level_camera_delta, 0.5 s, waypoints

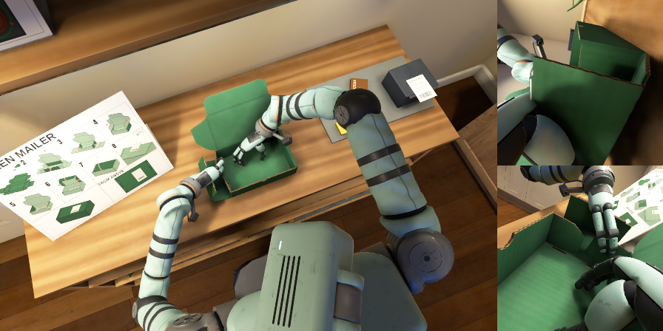R -17 990 361, 5 94 -33, -97 -3 -24, 58, tips 12 7 104, 18 72 105, 4 82 105. L -140 966 328, -4 79 62, -85 30 -44, 52, tips 9 1 104, 18 -60 104, 4 -68 104. Base. Camera 1826, -3 94 33, 100 3 0

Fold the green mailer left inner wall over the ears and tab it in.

R502513498499499495497t500499500i500501501m496492503 L500519504503500500486t505458493i499511497m500506499 B500500500
